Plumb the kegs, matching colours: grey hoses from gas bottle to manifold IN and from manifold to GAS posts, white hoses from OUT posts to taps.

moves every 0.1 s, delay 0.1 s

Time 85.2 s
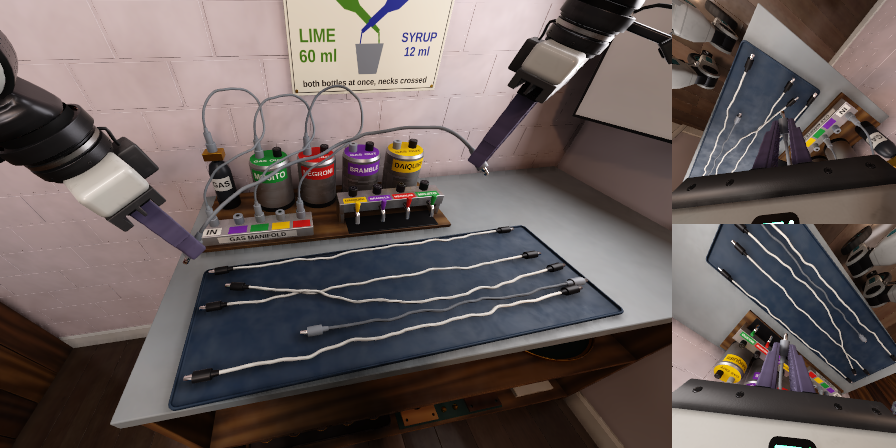C540 R561549352480594526427503432016e615510276 L444569317517594529420496560016e380502248

R451490548519513513500e489501512 L477495529520484490500
R452490548519513514500e487500513 L478495529520485490500e480531478
R454492548518513514500e484501514 L478497529519485489500e483533482
R459497548518511512500e483504516 L481503533518487490500
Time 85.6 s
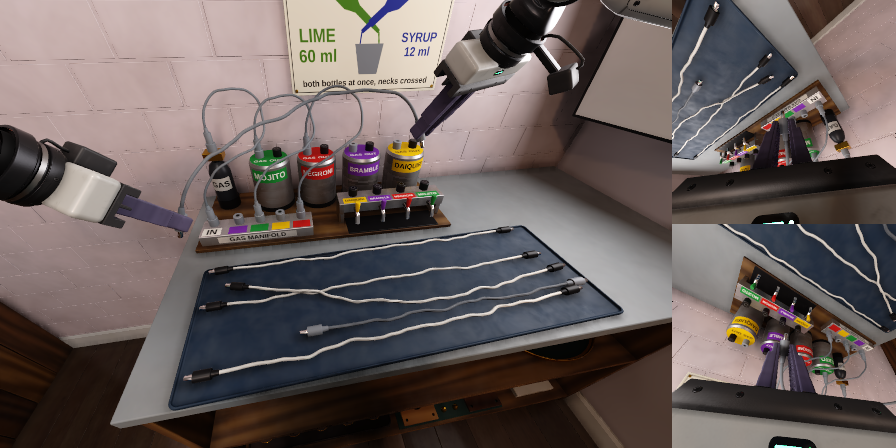C540 R540545374471579555414503450016e609510282 L435567330521578559408496538016e370514237

R465503548518509511500e482506517 L488510537518489492500
R472511547517507510500 L495519541517491494500
R477517545516505508500 L501526543516494496500
R481521543515503506500 L506530545514496497500
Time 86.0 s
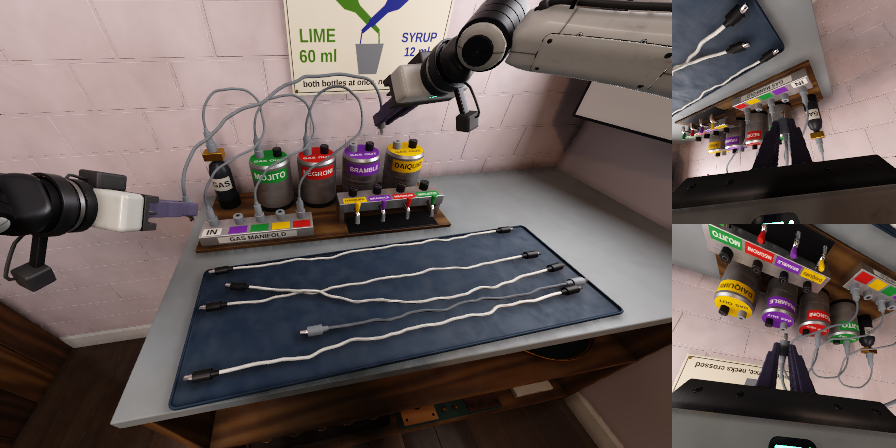C540 R525547395469558575408500462016e600512290 L430573347518558580403499522016e367522237

R484522542513502505500 L508531544513498497500
R486522539510502503500e475521518 L509528541510499498500
R486520535507501502500e473518516 L508523538507499499500
R488516530 L506517533
